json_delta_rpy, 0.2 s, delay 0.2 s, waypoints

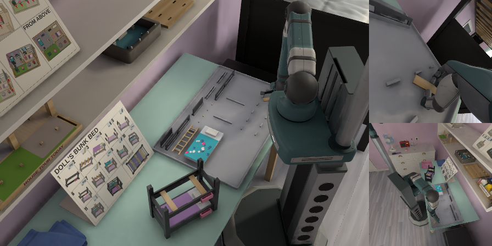R 14 -412 1, 0 0 -100, -15 -99 0, 10, tips 17 28 107, 18 63 108, 6 44 74. Base. Camera 512 1046 1508, -3 -66 -75, -100 5 -1

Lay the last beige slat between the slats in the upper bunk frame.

{"arm": {"position": {"x": -0.1, "y": 0.6, "z": -0.7}, "rotation": {"roll": 0.0, "pitch": -0.2, "yaw": 0.1}, "grip": 0.08, "thumb": {"thumb_x": 0.0, "thumb_y": 2.2, "thumb_z": -1.9}, "index": {"index_x": 1.0, "index_y": -3.9, "index_z": -1.9}, "middle": {"middle_x": 0.0, "middle_y": 0.0, "middle_z": -3.0}}, "base": {"forward": 0.2, "left": 0.0, "turn_left": 0.0}}
